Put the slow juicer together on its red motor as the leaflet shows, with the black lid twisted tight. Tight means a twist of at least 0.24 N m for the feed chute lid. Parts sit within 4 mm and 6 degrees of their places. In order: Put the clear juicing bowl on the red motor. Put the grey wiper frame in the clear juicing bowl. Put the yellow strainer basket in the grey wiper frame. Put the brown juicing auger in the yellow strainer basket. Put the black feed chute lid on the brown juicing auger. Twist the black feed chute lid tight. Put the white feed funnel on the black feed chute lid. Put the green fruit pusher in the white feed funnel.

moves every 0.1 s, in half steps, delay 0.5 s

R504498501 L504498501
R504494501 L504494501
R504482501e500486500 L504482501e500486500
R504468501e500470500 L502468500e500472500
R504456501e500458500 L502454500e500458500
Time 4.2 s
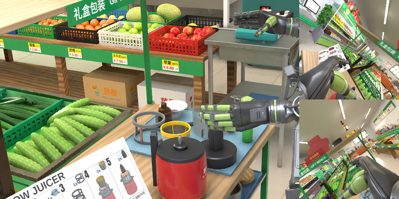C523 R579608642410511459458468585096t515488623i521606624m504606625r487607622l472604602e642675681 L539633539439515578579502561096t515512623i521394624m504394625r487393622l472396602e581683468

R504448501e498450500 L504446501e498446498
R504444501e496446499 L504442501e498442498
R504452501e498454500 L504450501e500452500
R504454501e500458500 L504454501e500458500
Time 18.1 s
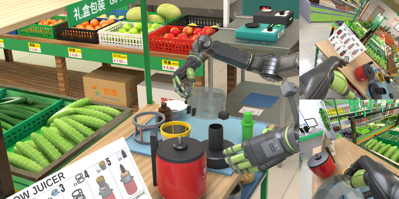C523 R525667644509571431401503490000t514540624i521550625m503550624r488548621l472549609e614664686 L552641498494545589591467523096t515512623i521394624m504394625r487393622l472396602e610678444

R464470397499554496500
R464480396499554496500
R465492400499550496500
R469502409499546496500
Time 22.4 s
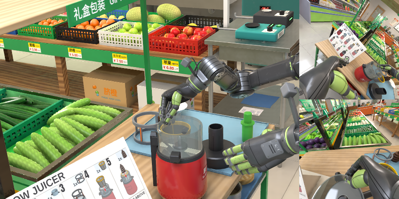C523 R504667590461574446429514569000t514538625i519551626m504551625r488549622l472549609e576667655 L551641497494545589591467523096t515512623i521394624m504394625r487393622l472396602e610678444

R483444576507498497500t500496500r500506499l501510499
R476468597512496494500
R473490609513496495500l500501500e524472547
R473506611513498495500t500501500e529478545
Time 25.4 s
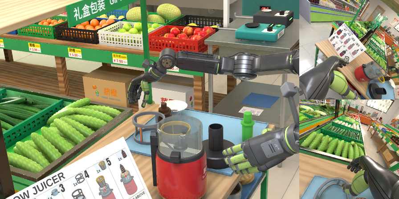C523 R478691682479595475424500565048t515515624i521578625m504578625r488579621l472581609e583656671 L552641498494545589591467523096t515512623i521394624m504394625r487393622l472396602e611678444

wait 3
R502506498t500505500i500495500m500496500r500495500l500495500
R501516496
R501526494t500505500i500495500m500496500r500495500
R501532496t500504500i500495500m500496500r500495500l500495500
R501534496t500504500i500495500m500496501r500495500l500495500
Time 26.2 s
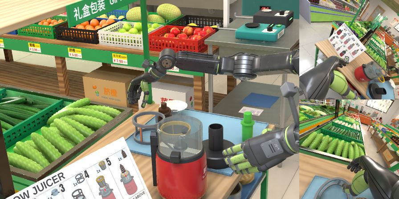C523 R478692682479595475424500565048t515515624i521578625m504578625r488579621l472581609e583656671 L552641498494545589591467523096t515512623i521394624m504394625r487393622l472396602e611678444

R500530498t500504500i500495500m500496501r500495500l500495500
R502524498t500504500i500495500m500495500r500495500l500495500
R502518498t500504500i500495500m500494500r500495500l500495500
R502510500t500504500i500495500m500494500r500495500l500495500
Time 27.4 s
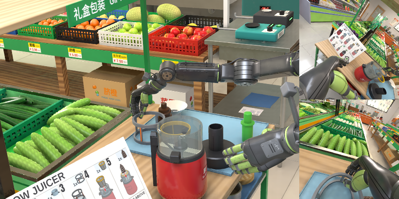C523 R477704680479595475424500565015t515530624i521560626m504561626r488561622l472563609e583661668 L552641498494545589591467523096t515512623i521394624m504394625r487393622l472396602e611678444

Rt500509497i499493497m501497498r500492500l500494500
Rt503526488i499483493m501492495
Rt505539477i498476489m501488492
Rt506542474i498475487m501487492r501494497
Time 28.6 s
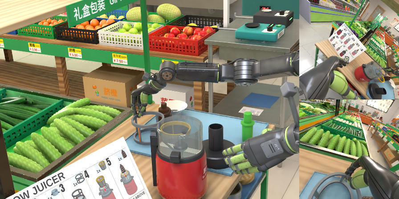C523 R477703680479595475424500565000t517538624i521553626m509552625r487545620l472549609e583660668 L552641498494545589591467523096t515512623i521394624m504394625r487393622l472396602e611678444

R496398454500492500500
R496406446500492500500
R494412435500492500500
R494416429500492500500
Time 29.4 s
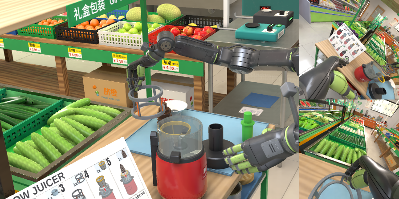C523 R476669669481595474419499558000t516538624i521553626m506552625r488545620l472549609e580649670 L552641498494545589591467523096t515512623i521394624m504394625r487393622l472396602e610678444

R498444407500492500500t505541475m499487493r501498500
R503446406500492500500e474472461
R511452404500492500500e479474467
R518458402500492500500e481478467
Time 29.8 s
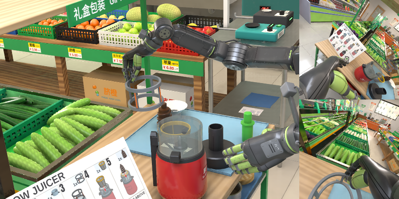C523 R475654651482595474415498553000t516538624i521553626m506552625r488545620l472549609e574642665 L551641498494545589591467523096t515512623i521394624m504394625r487393622l472396602e610678444

R528466404500492500500
R536468404498492500500
R544480405498492500500
R552486407500492500500
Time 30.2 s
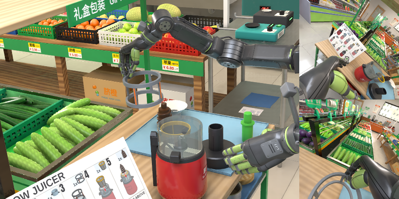C523 R474642631483595473412498548000t516538624i521553626m506552625r488545621l472549609e568637657 L551641497494545589591467523096t515512623i521394624m504394625r487393622l472396602e610678444

R561494411500492500500
R564500416500492500500
R564506424500492498500
R562508434500492498500e494508482
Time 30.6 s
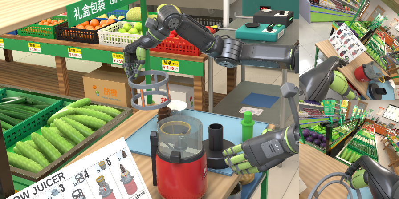C523 R481635610484595472410498543000t516538624i521553626m506552625r488545621l472549609e564634650 L551641497494545589591467523096t515512623i521394624m504394625r487393622l472396602e610678444

R547506455e496506489
R528502476498498500500e497502493
R514502491
R507496497
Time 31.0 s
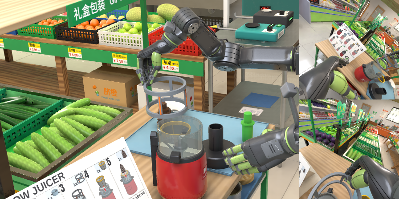C523 R494635591485595472408497538000t516538624i521553626m506552625r488545621l472549609e562636646 L552641497494545589591467523096t515512623i521394624m504394625r487393622l472396602e610678444

R504498499
Ri497472485
hold
hold
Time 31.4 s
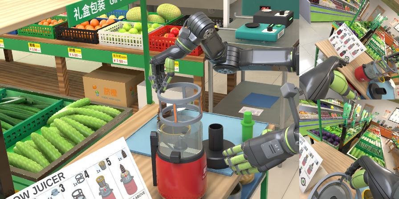C523 R502637582486595471407497536000t516538624i521553626m506552625r488545621l472549609e561637643 L552641497494545589591467523096t515512623i521394624m504394625r487393622l472396602e610679444

hold
hold
hold
R503496505
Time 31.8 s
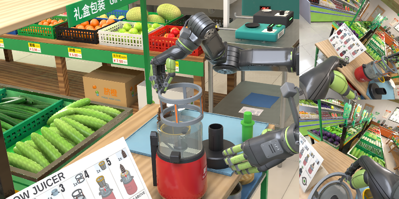C523 R503637582486595471407497536000t516538624i521553626m506552625r488545621l472549609e561637643 L551641497494545589591467523096t515512623i521394624m504394625r487393622l472396602e610678444

R503496507
hold
R503498503
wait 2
R506498501503500505500
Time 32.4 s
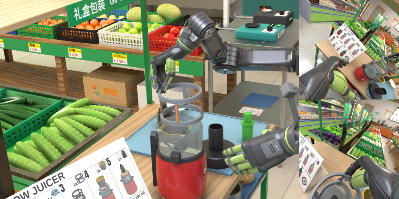C523 R503637582486595471407497536000t516538624i522553626m506552625r488546622l472549609e561637643 L551641497494545589591467523096t515512623i521394624m504394625r487393622l472396602e610678444

R508500502505500513500
R510504502508500520500
R510506502509498525500
R509510504506498518500
R508516502502500509500
R506518501500500500500
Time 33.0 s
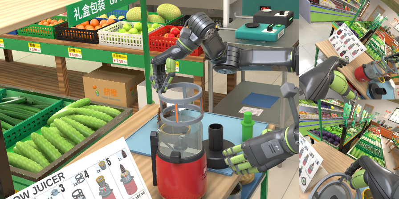C523 R503637582485595472407496536000t516538624i522553626m506552625r488546622l472549609e561637643 L551641497494545589591467523096t515512623i521394624m504394625r487393622l472396602e610678444

R503522503497500495500
R499524504496500491500
R497526505494500488500
R492528508492500488500
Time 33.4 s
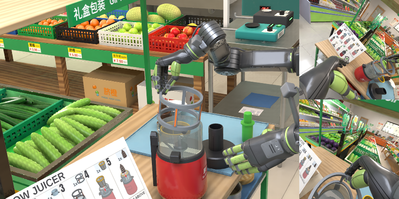C523 R504639582470593476408479534000t516538624i522553626m506552625r488546622l472549609e563642647 L552641497494545589591467523096t515512623i521394624m504394625r487393622l472396602e610678444

R490530510491500488500
R492534508494500490500
R496538507497500493500
R501538504
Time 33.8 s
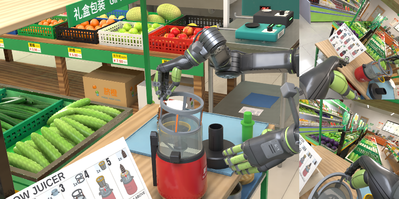C523 R504643582473593475408483535000t516538624i522553626m506552625r488546622l472549609e563644647 L551641497494545589591467523096t515512623i521394624m504394625r487393622l472396602e610678444

R503536503e508518508
R504526501e507514506
R502516502e503508503
R502506502
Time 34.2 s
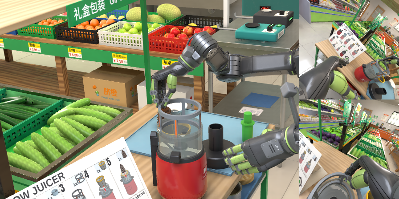C523 R502652584482594471407493535000t516538624i522553626m506552625r488546622l472549609e565649648 L551641497494545589591467523096t515512623i521394624m504394625r487393622l472396602e610678444

hold
R503496503498500500500
hold
Rt503531485i497478490m499489494
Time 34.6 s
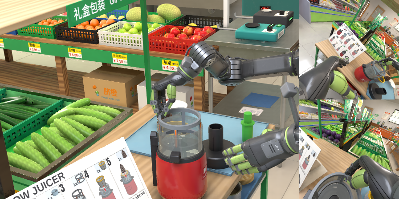C523 R502659584482594470407494535000t516538624i522553626m506552625r488546622l472549609e566652649 L552641497494545589591467523096t515512623i521394624m504394625r487393622l472396602e610678444

Rt501512496i499492497m499496498r500499500
R502496500t500499500i500501500m500501500r500501500l500501500
Rt500497500i500503500m501504500r500504500l500504500
R502492502t500496499i500506500m501506500r500506500l500505500
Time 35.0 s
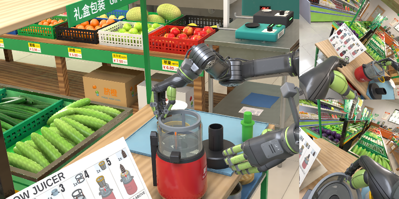C523 R502659584483594470407494535000t516538624i522553626m506552625r488546622l472549609e566653649 L551641497494545589591467523096t515512623i521394624m504394625r487393622l472396602e610678444

R503482505t499485499i501519499m500515499r499525502l499521500
R502472509t499479500i500524500m499518500r500524501l500526500
R503462533500498500500t499484500i499518499m499516500r500525500l500523500
R502460562498496500500t499493500m499511500r500512498l501513499
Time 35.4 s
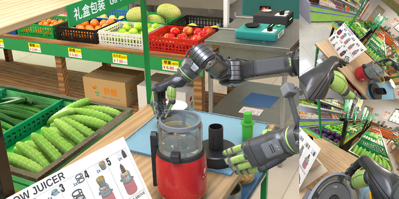C523 R502659584483594470407494535003t517535625i522554626m506553626r488546622l473549609e566653649 L552641497494545589591467523096t515512623i521394624m504394625r487393622l472396602e610678444

R501492586498494498500m499506500
R500528598498492498500m499503500
R501552603498492498500
R502560599498492498500e565528566
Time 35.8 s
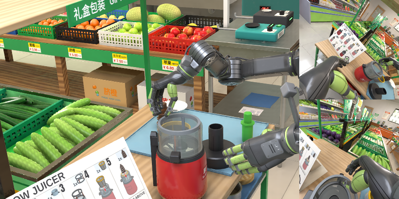C523 R502656584483594470407494535029t516523624i522570626m506566625r487566623l471567610e566651649 L551641497494545589591467523096t515512623i521394624m504394625r487393622l472396602e610678444

R502564593498492498500i500499500e563522557
R500566592498492498500
R500568590498492498500
R500570590498492500500
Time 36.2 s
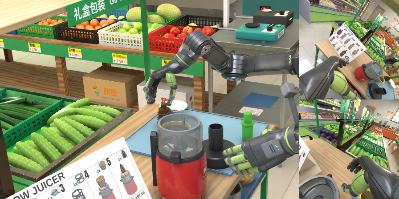C523 R501655600485594469405496531046t515516624i521578625m505577625r488577621l472580609e572652660 L552641497494545589591467523096t515512623i521394624m504394625r487393622l472396602e610678444

R501566584498494500500
R501560576498494498500
R502542554
R501526533500498500500
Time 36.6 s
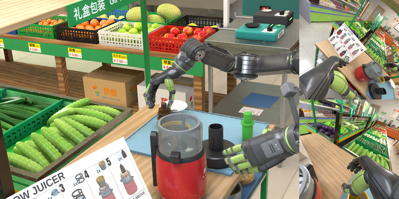C523 R500671623490594467403498524046t515516624i521577625m504577625r487578621l472580609e589658675 L552641497494545589591467523096t515512623i521394624m504394625r487393622l472396602e610678444

R501512515
R503504507
hold
hold
